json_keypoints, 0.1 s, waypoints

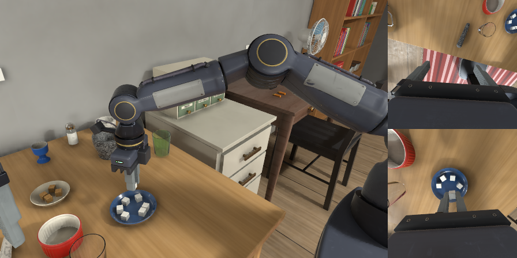R 625 42 90, 2 0 -100, 36 -93 1, 16. L 461 400 320, 0 0 -100, 0 -100 0, 110. Base. Camera 232 383 529, 47 -74 -48, -83 -55 4
{"right": {"points": [622.5, 41.6, 210.2, 618.9, 58.8, 90.2, 631.9, 25.3, 90.4]}, "left": {"points": [461.3, 399.5, 440.1, 461.1, 334.5, 320.1, 461.0, 464.5, 320.1]}, "base": [0.0, 0.0, 0.000]}

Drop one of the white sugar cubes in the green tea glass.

{"right": {"points": [647.2, -7.8, 253.8, 641.4, 6.3, 133.8, 652.5, -23.0, 133.9]}, "left": {"points": [461.1, 399.5, 440.3, 461.0, 334.4, 320.4, 461.0, 464.4, 320.3]}}
